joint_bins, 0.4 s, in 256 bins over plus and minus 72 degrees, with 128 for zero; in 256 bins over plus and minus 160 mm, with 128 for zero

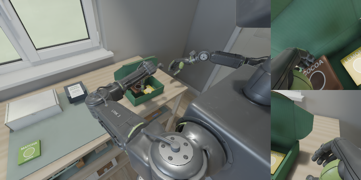R joints 1 77 -9 111 80 -38 36, 466 -338 916, 10 49 -86, 99 -10 6, 31, tips 15 24 124, 21 70 125, 4 70 125, -13 70 122, -27 72 109. L joints 73 8 -84 91 37 -86 78, 511 -65 887, -1 0 -100, -100 6 1, 79, tips 16 0 125, 21 -94 126, 4 -94 125, -13 -94 122, -28 -91 108. Torso joints 403. Base. Camera 30 326 1425, 58 -45 -68, -59 -80 2

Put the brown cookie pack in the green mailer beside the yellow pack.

128 128 128 128 128 128 128 84 128 128 128 128 128 128 128 128 128 128 128 128 128 128 128 118 123 119 112 118 143 131 172 128 128 128 128 128 128 128 128 128 128 128 128 128 128 128 128 128 128 128
